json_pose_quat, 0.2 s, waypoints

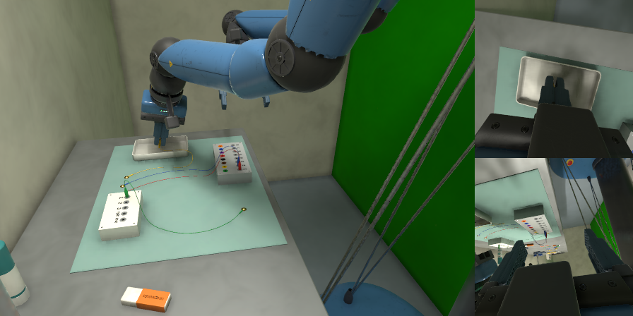R 466 -60 107, -48 53 -70, -74 -67 0, 94. L 611 95 33, 38 -8 -92, -69 -69 -23, 4. Base. Camera 54 569 374, 50 -72 -49, -82 -57 -1
{"right": {"position": [0.466, -0.060, 0.107], "rotation": [0.159, -0.841, 0.374, 0.357], "gripper": 0.094}, "left": {"position": [0.611, 0.095, 0.033], "rotation": [0.040, -0.897, 0.394, -0.196], "gripper": 0.004}, "base": [0.000, 0.000, 0.000]}

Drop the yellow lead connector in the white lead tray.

{"left": {"gripper": 0.030}}
